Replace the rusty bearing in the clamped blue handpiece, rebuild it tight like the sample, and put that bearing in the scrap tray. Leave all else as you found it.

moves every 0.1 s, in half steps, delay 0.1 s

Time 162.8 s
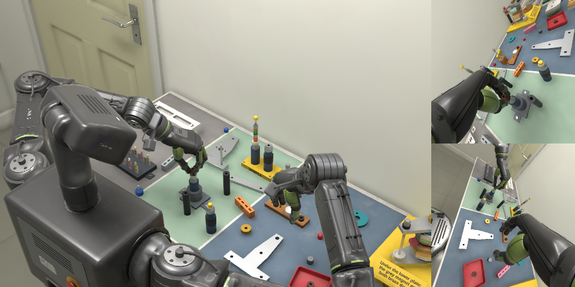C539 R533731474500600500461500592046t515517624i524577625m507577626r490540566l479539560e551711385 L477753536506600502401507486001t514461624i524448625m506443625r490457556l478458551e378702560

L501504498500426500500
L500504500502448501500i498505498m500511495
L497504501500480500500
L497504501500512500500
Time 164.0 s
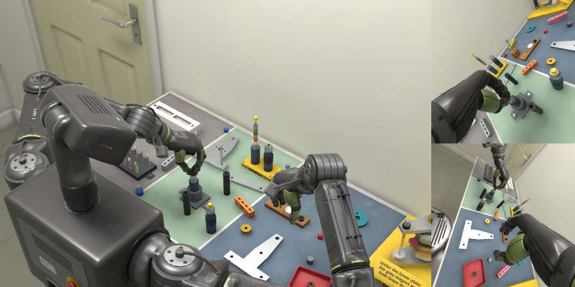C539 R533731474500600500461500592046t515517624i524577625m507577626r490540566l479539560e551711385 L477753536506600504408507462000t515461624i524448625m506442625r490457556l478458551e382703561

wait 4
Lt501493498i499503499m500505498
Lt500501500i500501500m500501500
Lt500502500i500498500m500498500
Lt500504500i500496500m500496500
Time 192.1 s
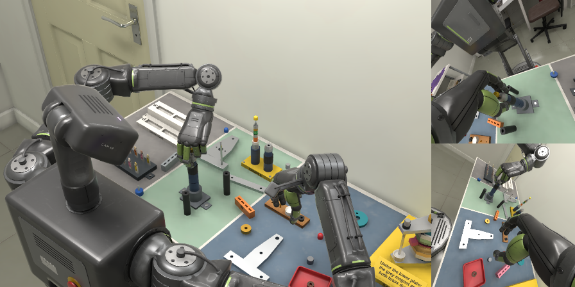C539 R533731474500600500461500592046t515517624i524577625m507577626r490540566l479539560e551711384 L477744537500600500538500592018t513470624i524438625m505436626r490457556l478458551e416697557

L496498499500410500500t501506500i500493500r500502506l501502505
L496500499500398500500i500496501m501497500r500501504l500501504e408492511
L496498499500394500500r500501506l500501503
L499496497499392497500r500501505l501502503e409476497
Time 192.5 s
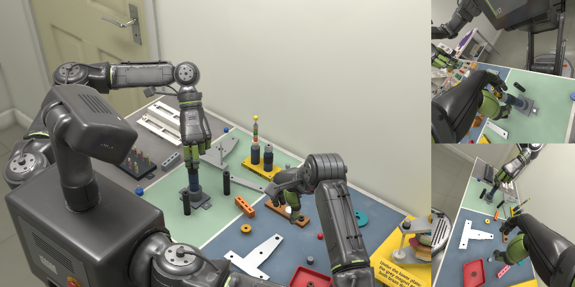C539 R533731474499600500461500592046t515517624i524577625m507577626r490540566l479539560e551711384 L477744537499600500476499597033t514477624i524429625m506428625r490459560l478460555e400696560

L499498496499396497500
L499498496501404498500t501500500l501501502e436454484
L499498496501414498500r500500501l500500501
L499496497498424499500e477442478
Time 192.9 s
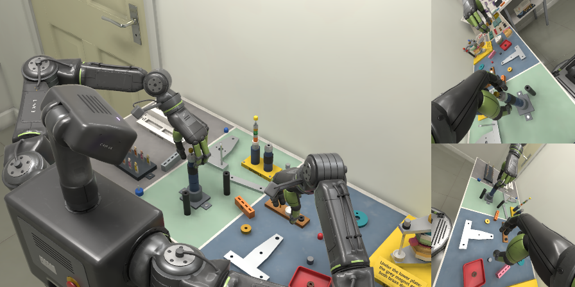C539 R533731474500600500461500592046t515517624i524577625m507577626r490540566l479539560e551710384 L477744537500600501412499547033t515478624i524429626m506429625r490460565l479462558e381686558

L499498497498432499500l500499501
L501496496498434499500
L499498496498434499500l500499501e508466488
L499498497499434502500e516496501
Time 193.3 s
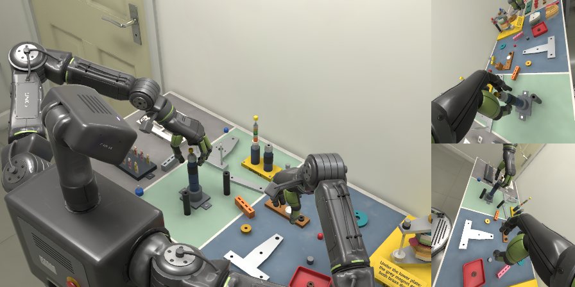C539 R533731474499600500461500592046t515517624i524577625m507577626r490540566l479539560e551711385 L477744536500600500400500504033t515478624i524429626m506429625r490460566l479461559e380677554

L500498500500430500500
L500498500500418500500
L502496501500410500500
L503496499500400500500
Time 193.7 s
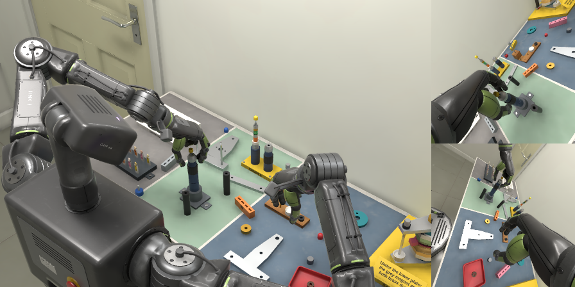C539 R533731475500600500461500592046t515517624i524577625m507577626r490540566l479539560e551711385 L477745536500600500412499452033t515478624i524429626m506429625r490460566l479461559e387674554

L501500498499394502500e607462473
L500500500499392502500
L499498502499390502500e604478463
L497498501499390502500
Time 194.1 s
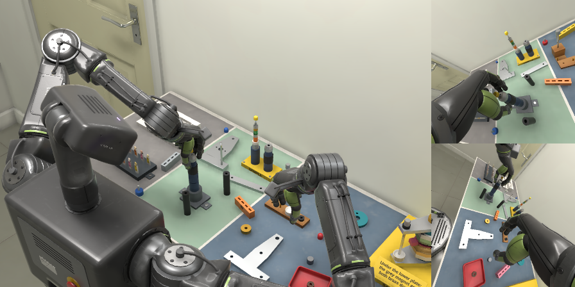C539 R533731474500600500461500592046t515517624i524577625m507577626r490540566l479539560e551711385 L478744537500600500469500405033t515478624i524429626m506429625r490460566l479461559e407667548

L497498501499392502500t500496500i500505500m500505500
L497500501497402501500i500506500e566508477
L497500501497416501500t500496500i500506500m500505500
L497498501500436500500t500496500i500506500m500505500
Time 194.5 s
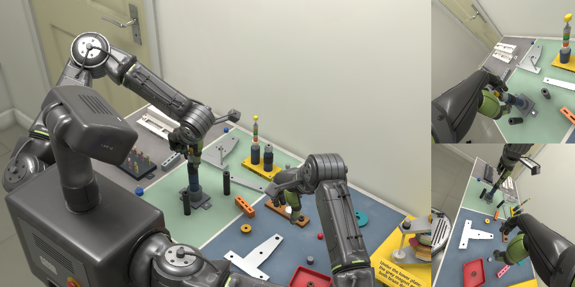C539 R533731474500600500461500592046t515517624i524577625m507577626r490540566l479539560e551711385 L478744537500600500545500411027t515475624i524433626m506432625r490460566l479461559e424667542

L496498501500458500500i500506500m500505500
L496498501500476500500t500496500i500506500m500505500
L498498499500488500500t500496500i500506499m500500499
L498498499500504500500t500499500i499502499m500502499
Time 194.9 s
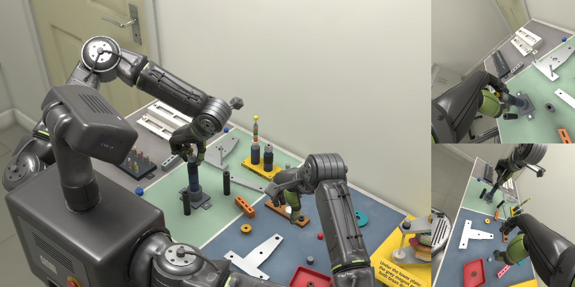C539 R533731474500600500461500592046t515517624i524577625m507577626r490540566l479539560e551710385 L478744537500600500574500432018t515472624i524440626m507437626r490460566l479461559e429669541

L498498499500522500500t501493498i499504498m500505498r500500499l500500499
L499498497500544500500t501490497i498506498m499507498r500500497l501500497
L497498497501566498500
L497496497501584498500t500490497i499507498m499507498r500500497l501499497e454484513
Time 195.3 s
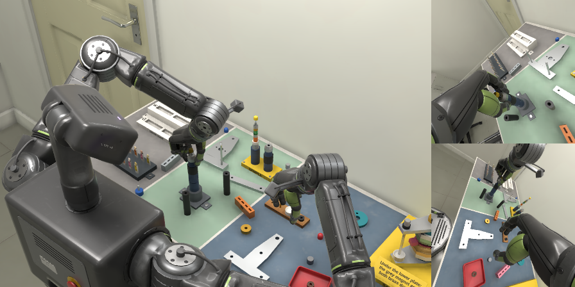C539 R533731474499600500461500592046t515517624i524577625m507577626r490540566l479539560e551710384 L478744537499600500557500418015t516469624i524440625m506438625r490460564l479461557e425668542

L497496497501598498500t500489497i499508498r500500497l501499498
L497498497501604498500t500487496i499509497m500508497l500500498e425494525
L497498497501604498500t500486496r500500497l500500498
L495496494500606500500l500500498
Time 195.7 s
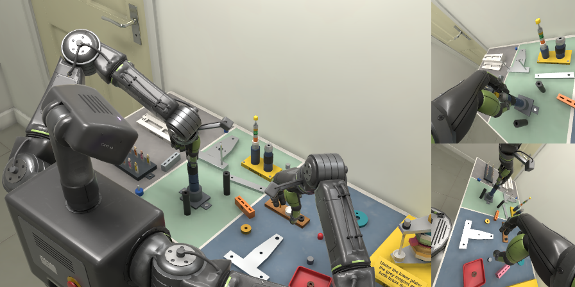C539 R533731474499600500461500592046t515517624i524577625m507577626r490540566l479539560e551711384 L478745537500600500499500400014t516469624i524441626m506439625r490460561l479460555e415666546

L495496496500606500500r500499497l500499498e396528532
L495496496501604498500
L493496496499600497500e404538520
L492496498499592497500t499487496r499499499l500499499e419534512
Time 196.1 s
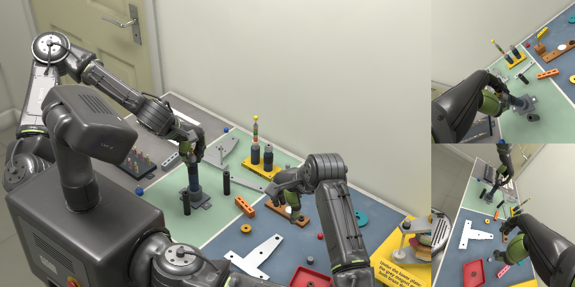C539 R533731474499600500461500592046t515517624i524577625m507577626r490540566l479539560e551711384 L478745537499600500429499429014t516469624i524441625m506438625r490460558l479459552e394672553

L494496498499582497500e441532509
L494496500501576498500
L496496501501574498500m500509496r500499499
L496496501499572497500
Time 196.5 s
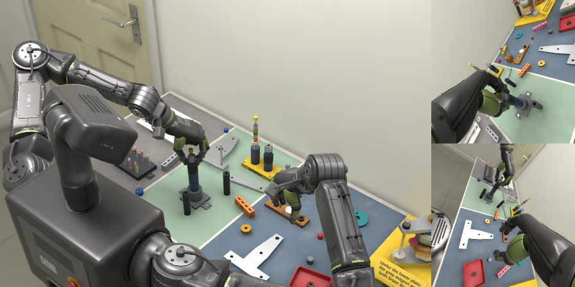C539 R533731474499600500461500592046t515517624i524577625m507577626r490540566l479539560e551711384 L477745536499600500401499485014t515468624i525441625m506437626r490459557l478458552e381679555

L495496503499570497500
L495496503498574499500
L495496503500578500500
L495496503500584500500
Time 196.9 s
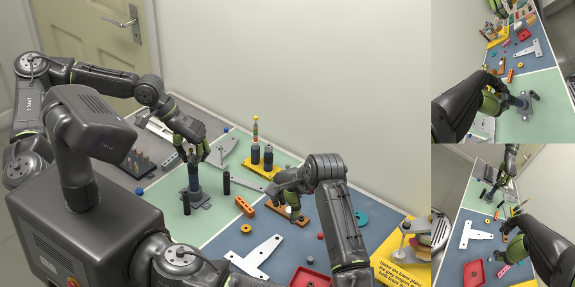C539 R533731474500600500461500592046t515517624i524577625m507577626r490540566l479539560e551711384 L477745536500600500408500538013t515468624i525441625m506438625r490458556l478458551e381688558

L494496505500594500500
L496496505500602500500e579526508
L497496503500606500500
L497496503500606500500e596510495
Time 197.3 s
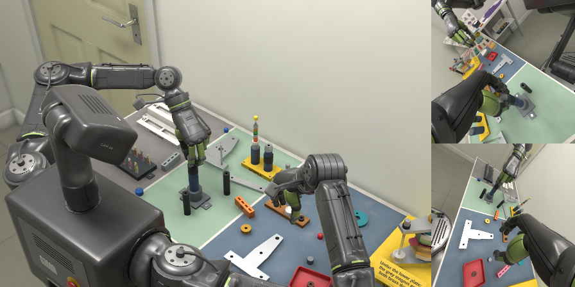C539 R533731474500600500461500592046t515517624i524577625m507577626r490540566l479539560e551711384 L477745537500600501452500588013t515468624i525441625m506437626r490458556l478458551e393696561

L497496503499604502500
L497496501499596502500e590500482
L497496501500580500500
L497496501500554500500
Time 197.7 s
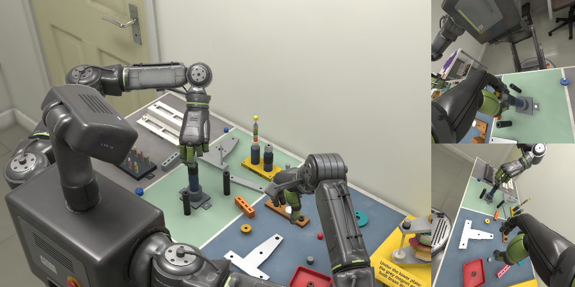C539 R533731474500600500461500592046t515517624i524577625m507577626r490540566l479539560e551710384 L477745537500600499526501597013t515468624i524442625m506438625r490458556l478458551e413698558

L497496501500524500500
hold
L496496499502500501500
hold
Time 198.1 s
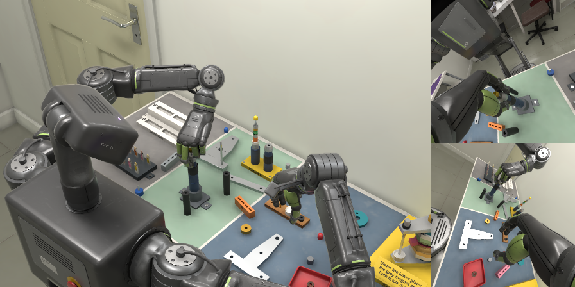C539 R533731474500600500461500592046t515517624i524577625m507577626r490540566l479539560e551710384 L477745537500600499549501587013t515468624i524442625m506438625r490458556l478458551e418698556

hold
L498496499500496500500t500493498i499504499m500505498
L498496499500492500500t500499500i500501500m500501500
L496496501501484498500t500502500i500498500m500498500
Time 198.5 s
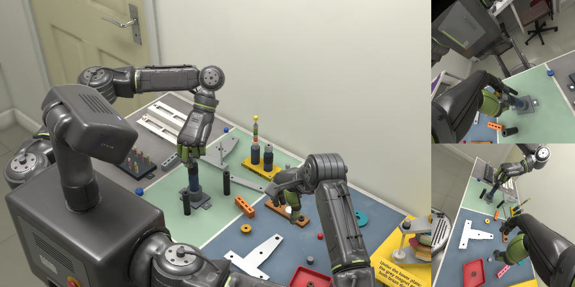C539 R533731474500600500461500592046t515517624i524577625m507577626r490540566l479539560e551710384 L477745537499600500548500588014t515469624i524442625m506438625r490458556l478458551e418698556

L496496501501474498500t500504500i500496500m500496500
L496498499500452500500t500508500i501488500m500492500r500501502l500501501e459496510
L496498499500428500500t500508500i500487499m500492499r500501504
L496498499500410500500t500504500i499492499m500496499l500502505e420494515
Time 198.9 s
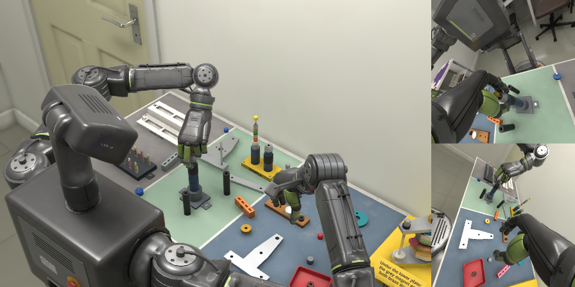C539 R533731474499600500461500592046t515517624i524577625m507577626r490540566l479539560e551710384 L477744537500600500528500596023t514473624i525437626m506433626r490458557l478459552e413698558

L496498499498398499500i499498500m500499500r500501506l500500504
L497498497498394499500l500501503e402488505
L497498497500394500500r500500504l501500502
L499496497501398498500r500500502e423470491
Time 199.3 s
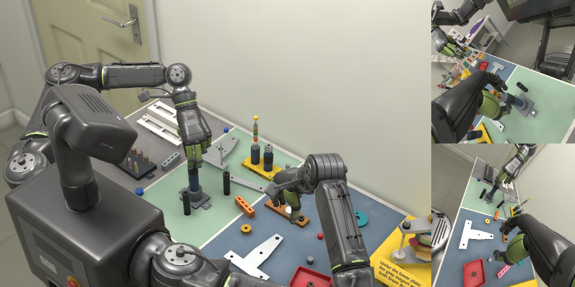C539 R533731474499600500461500592046t515517624i524577625m507577626r490540566l479539560e551710384 L477745537499600500457500590034t514477624i524429625m506428625r490460563l478460556e395696561

L499498496499402497500r500500502l501500502e436454484
L499498496498414499500l500500502
L499496496498424499500e477446480
L501496498500428500500
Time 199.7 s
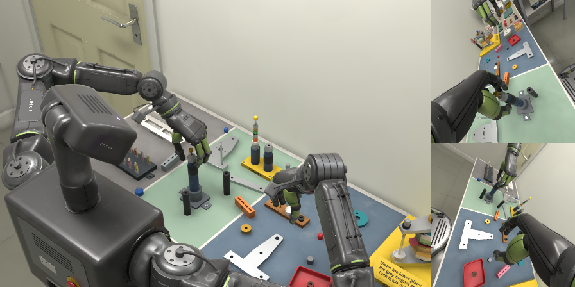C539 R533731474500600500461500592046t515517624i524577625m507577626r490540566l479539560e551711384 L477745537500600500409500540033t514477624i524429625m506428626r490460566l479460558e381688558

L499498497500430500500l500501501
L499498496498432499500e509474492
L499498497498432499500
L500498500500428500500
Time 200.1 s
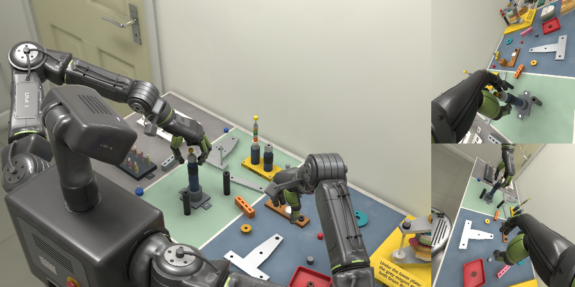C539 R533731474499600500461500592046t515517624i524577625m507577626r490540566l479539560e551711385 L477745536500600500401500490033t514477624i524429625m506428626r490460566l478461560e381678555

L502498501499416502500
L503498499500406500500
L503498499500400500500e597460478
L500498500499394502500
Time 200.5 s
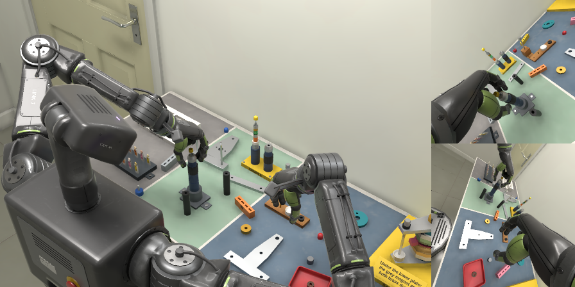C539 R533731474500600500461500592046t515517624i524577625m507577626r490540566l479539560e551711385 L477745536500600499424500435033t514477624i524429625m506428626r490460566l478461560e392672553

L499496502499390502500e609470465
L500498500499392502500
L497498501499392502500e593494464
L497500501499392502500t501496500i500505500m500505500
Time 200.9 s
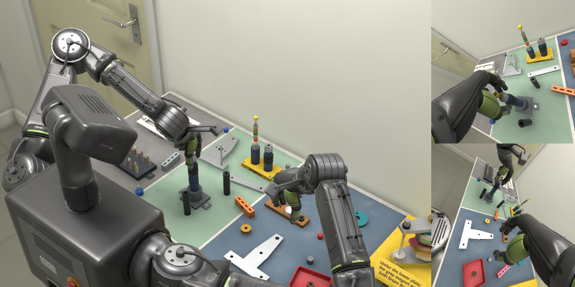C539 R533731474500600500461500592046t515517624i524577625m507577626r490540566l479539560e551710385 L478744537500600500493500400033t514477624i524429625m506428626r490460566l478461560e413666546

L496500501499402502500
L496500501499418502500t500496500i500505500m500506500
L497498501500442500500t500497500i500505500m500506500e528508490
L497498501500462500500t500497500i500505500m500506500
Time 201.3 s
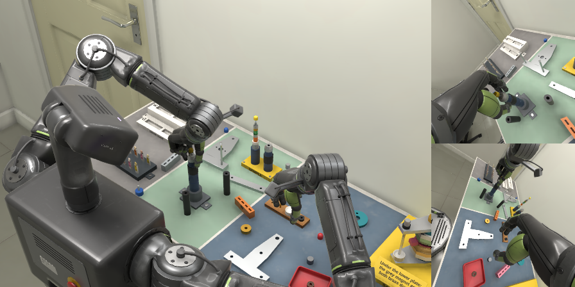C539 R533731474500600500461500592046t515517624i524577625m507577626r490540566l479539560e551711385 L478745537500600500565500424024t515473624i524434625m506434626r490460566l478461560e428669541

L498498499500478500500t500497501i500505500m500506500
Lt500496500i500505500m500501499
L498498499498508499500t500501500i499506500
L498498499499526497500t500496499i499502499m500505498
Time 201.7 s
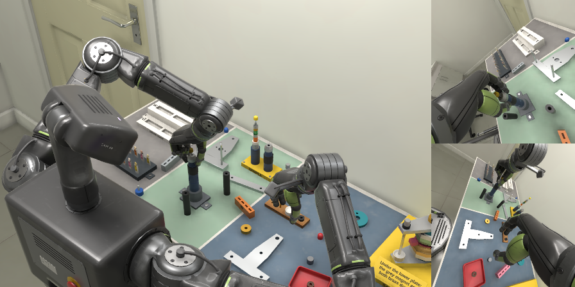C539 R533731474500600500461500592046t515517624i524577625m507577626r490540566l479539560e551711385 L478744537500600500574500433017t515471625i524439626m506438626r490460566l478461560e429669540

L497498497501548498500t501491498i499504498m500508498r500499498l501499498
L497498497501570498500t501487497i499505498m500508498r500500497e468484507
L497496497500588500500t501486496i499506498m500508497r500500497l501499497
L497496497500600500500t500486495i498507497r500500497
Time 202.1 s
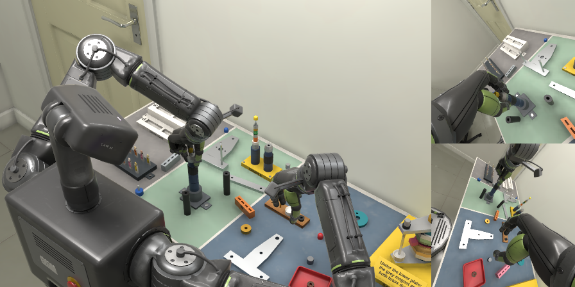C539 R533731474499600500461500592046t515517624i524577625m507577626r490540566l479539560e551711384 L478745537500600500548500413015t516470624i524440625m506439626r490459564l479461558e425667542

L497496497501604498500t500485495i498508497m499509496r500500497l500500498e422498528
L497496497501604498500r500500497l500500498
L495496496501604498500t499486496r500500497l500500498e402518532
L495496496501604498500
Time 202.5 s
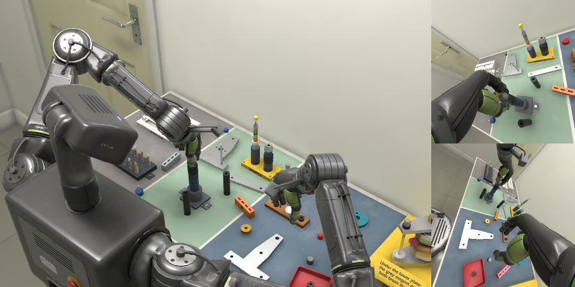C539 R533731474499600500461500592046t515517624i524577625m507577626r490540566l479539560e551711384 L478745537499600500475500403014t516469624i524440625m506439626r490460561l479460556e409667548

L495496496499604497500r500499497l500499498e395536526
L495496496499600497500
L494496498501590498500
L494496500501580498500r499499498l500499498
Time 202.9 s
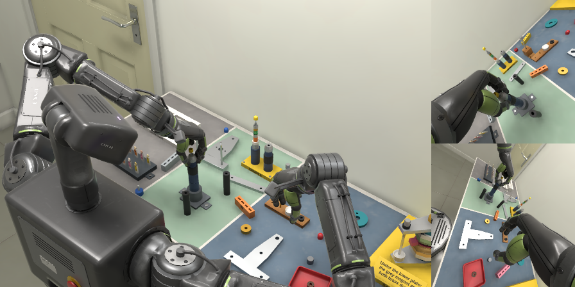C539 R533731474499600500461500592046t515517624i524577625m507577626r490540566l479539560e551710384 L478745536499600500415499447014t515468624i524440625m506438626r490459558l479459553e389674554

L494496500499574497500
L496496501499572497500
L496496501498570499500r500498499
L495496503500570500500
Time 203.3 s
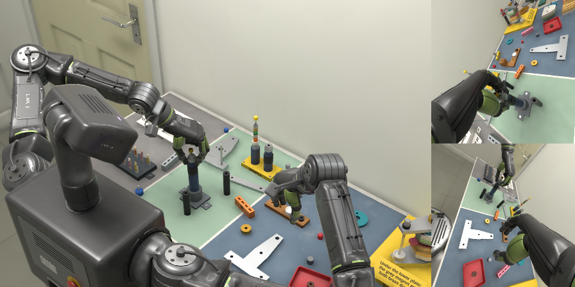C539 R533731474499600500461500592046t515517624i524577625m507577626r490540566l479539560e551711384 L477745536500600500400500502014t515468624i524440625m506438626r490458556l478458551e380682556

L495496503500574500500
L495496503498578499500
L495496503498586499500
L494496505500596500500e565534512
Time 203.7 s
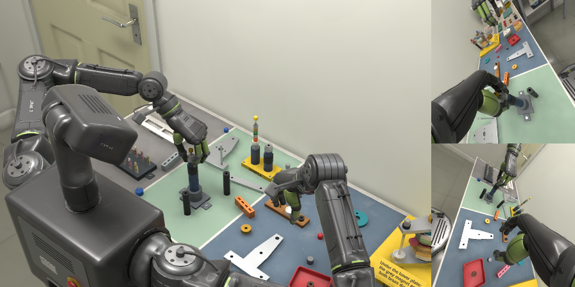C539 R533731474500600500461500592046t515517624i524577625m507577626r490540566l479539560e551711384 L477745536500600500416500554014t515468624i524440625m506438626r490457556l478458551e383691559

L494496505500602500500
L497496503499606502500e592514500
L497496503499606502500
L497496503499604502500e599504485
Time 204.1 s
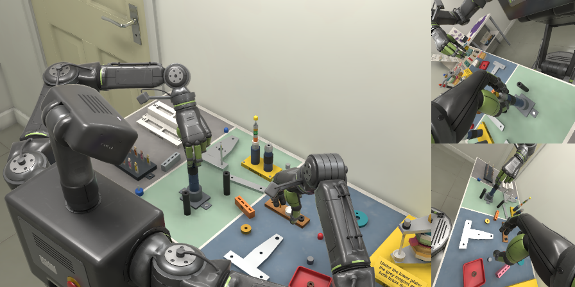C539 R533731474500600500461500592046t515517624i524577625m507577626r490540566l479539560e551710384 L477745537500600500474500597014t515468624i524440625m506438626r490457556l478458551e399697560

L497496501500592500500
L497496501500574500500
L497496501500548500500t499492498i499505499m500508497
L496496499500520500500e519492493
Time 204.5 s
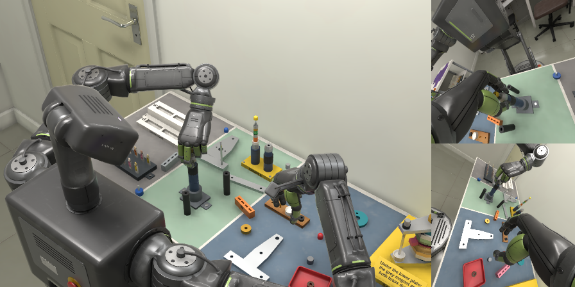C539 R533731474500600500461500592046t515517624i524577625m507577626r490540566l479539560e551711385 L477745537500600500541500591014t515468624i524440625m506438626r490457556l478458551e416698557

L496496499
hold
Li500503498m500507497
L497496501500498500500t500496499i500502500m500503499
